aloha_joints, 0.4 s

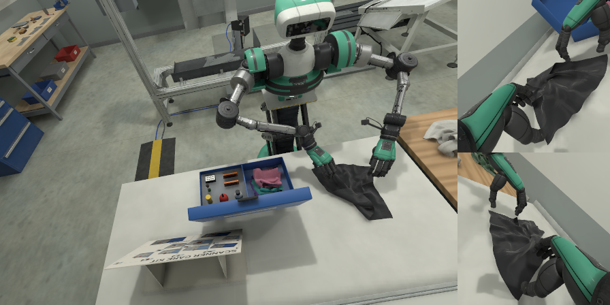R joints 89 37 -107 115 -154 47 -106, 483 19 907, 21 12 -97, 81 53 24, 65, tips 15 7 124, 21 86 125, 4 86 125, -13 86 122, -28 89 109. L joints 48 71 -59 111 67 -31 7, 518 220 908, 20 -14 -97, -81 54 -24, 64, tips 15 -8 124, 21 -87 125, 4 -86 126, -13 -86 121, -27 -89 109. Torso joints 281. Base. Camera 974 -364 1781, -62 -4 -78, 12 98 -14
[0.838, 1.236, -1.024, 1.936, 1.167, -0.547, 0.118, 0.66, 0.015, -0.008, 0.124, 0.021, -0.087, 0.125, 0.004, -0.086, 0.126, -0.013, -0.086, 0.121, -0.027, -0.089, 0.109, 1.558, 0.651, -1.860, 2.003, -2.693, 0.829, -1.852, 0.67, 0.015, 0.007, 0.124, 0.021, 0.086, 0.125, 0.004, 0.086, 0.125, -0.013, 0.086, 0.122, -0.028, 0.089, 0.109, 0.281, 0.000, 0.000, 0.000]

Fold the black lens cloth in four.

[0.839, 1.229, -1.026, 1.926, 1.179, -0.541, 0.094, 0.67, 0.015, -0.007, 0.124, 0.021, -0.087, 0.126, 0.004, -0.086, 0.126, -0.013, -0.087, 0.122, -0.027, -0.089, 0.109, 1.554, 0.660, -1.864, 2.007, -2.701, 0.814, -1.856, 0.67, 0.015, 0.006, 0.124, 0.021, 0.086, 0.126, 0.004, 0.086, 0.125, -0.013, 0.086, 0.122, -0.028, 0.089, 0.109, 0.281, 0.000, 0.000, 0.000]
